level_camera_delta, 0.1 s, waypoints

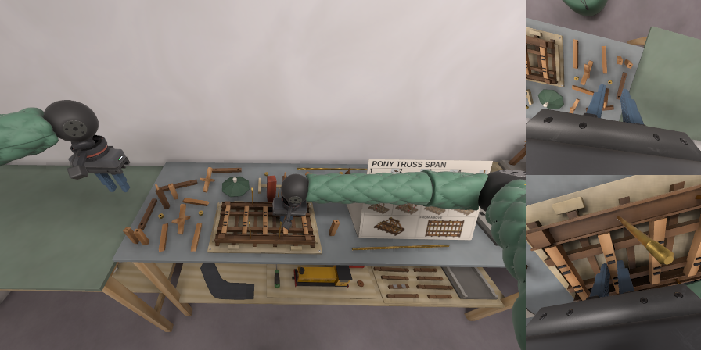R 85 661 454, -7 99 15, -100 -7 1, 15. L -413 433 407, 0 100 0, -100 0 2, 28. Base. Head 1 43. Camera 1593, 0 69 73, 100 0 0

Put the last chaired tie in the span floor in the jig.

R499503500500500499485 L500501501 B500500500 E499500
